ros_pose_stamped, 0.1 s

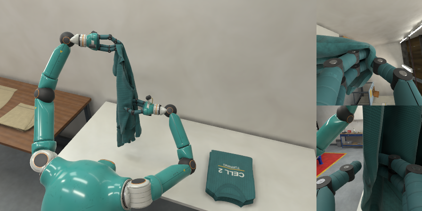R 443 -6 494, -17 99 0, 99 17 2, 24, tips 0 -21 145, 12 19 147, -12 20 146. L 504 57 822, 44 -89 -13, -18 -23 96, 0, tips 0 4 147, 12 -7 147, -12 -6 148. Base. Camera -549 -499 1319, 76 24 -60, 32 -95 2
right_pose: {position: {x: 0.4426, y: -0.0064, z: 0.4942}, orientation: {x: -0.453, y: -0.545, z: -0.460, w: 0.535}}
right_gripper: {position: 0.0238}
right_thumb: {thumb_x: 0.0000, thumb_y: -0.0214, thumb_z: 0.1451}
right_index: {index_x: 0.0115, index_y: 0.0190, index_z: 0.1465}
right_middle: {middle_x: -0.0115, middle_y: 0.0199, middle_z: 0.1463}
left_pose: {position: {x: 0.5036, y: 0.0569, z: 0.8216}, orientation: {x: 0.747, y: 0.073, z: 0.233, w: 0.618}}
left_gripper: {position: 0.0000}
left_thumb: {thumb_x: 0.0000, thumb_y: 0.0042, thumb_z: 0.1466}
left_index: {index_x: 0.0115, index_y: -0.0065, index_z: 0.1473}
left_middle: {middle_x: -0.0115, middle_y: -0.0059, middle_z: 0.1483}
base: {forward: 0.0000, left: 0.0000, turn_left: 0.000}

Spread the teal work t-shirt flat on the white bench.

right_pose: {position: {x: 0.4425, y: -0.0064, z: 0.4943}, orientation: {x: -0.453, y: -0.545, z: -0.461, w: 0.535}}
right_gripper: {position: 0.0161}
right_thumb: {thumb_x: 0.0000, thumb_y: -0.0174, thumb_z: 0.1451}
right_index: {index_x: 0.0115, index_y: 0.0140, index_z: 0.1465}
right_middle: {middle_x: -0.0115, middle_y: 0.0159, middle_z: 0.1463}
left_pose: {position: {x: 0.5036, y: 0.0571, z: 0.8221}, orientation: {x: 0.747, y: 0.073, z: 0.233, w: 0.618}}
left_thumb: {thumb_x: 0.0000, thumb_y: -0.0137, thumb_z: 0.1372}
left_index: {index_x: 0.0115, index_y: 0.0074, index_z: 0.1408}
left_middle: {middle_x: -0.0115, middle_y: 0.0102, middle_z: 0.1409}
base: {forward: 0.0000, left: -0.0002, turn_left: 0.000}
